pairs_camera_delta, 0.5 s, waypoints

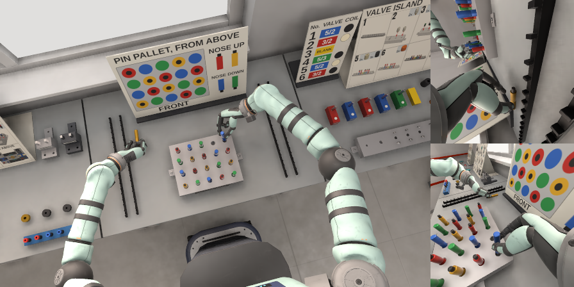R 27 -32 1051, -23 84 50, -83 -43 34, 3, tips 13 27 105, 13 49 105, 6 37 57. L -281 -5 1101, -14 -57 81, -98 18 -5, 13, tips 13 -21 104, 13 -57 105, 5 -36 62. Base. Camera 1088, 0 -26 -97

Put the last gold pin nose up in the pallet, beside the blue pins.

R: position x=+4 y=+5 z=+11 rotation rx=+3.6 ry=-5.8 rz=+1.6 grip=-3 thumb thumb_x=+0 thumb_y=+4 thumb_z=-1 index index_x=+0 index_y=-6 index_z=-2 middle middle_x=+0 middle_y=+0 middle_z=-1 | L: position x=+0 y=+4 z=+15 rotation rx=+0.0 ry=-0.1 rz=+0.0 grip=-8 thumb thumb_x=+0 thumb_y=-7 thumb_z=+0 index index_x=+0 index_y=+4 index_z=+0 middle middle_x=+1 middle_y=+0 middle_z=+0 | base forward=+0 left=+0 turn_left=+0.0
